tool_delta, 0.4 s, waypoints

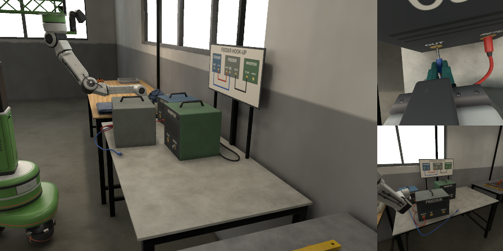R -245 591 2143, 41 89 21, 46 0 -89, 14. Base. Camera 655, 1 29 96, 100 -3 0

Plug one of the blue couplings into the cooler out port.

R510499505500500500486 B500500500
